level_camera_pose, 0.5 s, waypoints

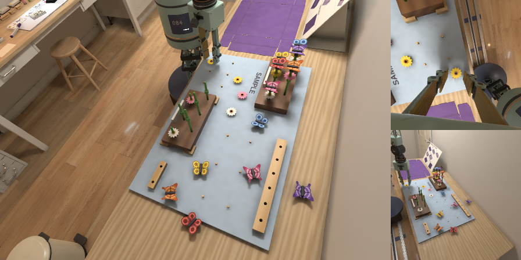R -29 657 820, 0 100 0, -70 0 72, 52. Base. Camera 1531, -13 83 54, 99 15 0
R493664455500600500430500572052 B500500500

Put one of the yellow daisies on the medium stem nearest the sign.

R493667455500600500431500572052
